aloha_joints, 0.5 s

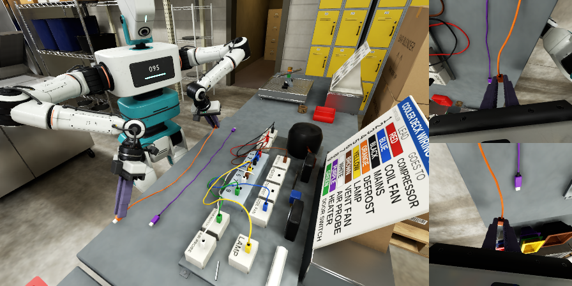R joints 100 52 -116 112 64 -92 -28, 468 -377 85, 19 -51 -84, 98 4 19, 15. L joints 104 21 -116 118 101 -97 36, 309 196 95, -13 53 -84, -85 -50 -19, 15. Torso joints 389. Base. Camera 971 -449 599, -60 58 -55, 71 71 -3
[1.807, 0.368, -2.018, 2.061, 1.766, -1.701, 0.626, 0.11, 1.746, 0.915, -2.022, 1.947, 1.114, -1.611, -0.483, 0.11, 0.389, 0.000, 0.000, 0.000]

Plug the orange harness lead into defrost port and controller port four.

[1.922, 0.420, -1.908, 2.000, 1.745, -1.666, 0.804, 0.00, 1.779, 0.939, -1.844, 1.926, 1.281, -1.559, -0.277, 0.00, 0.389, 0.000, 0.000, 0.000]
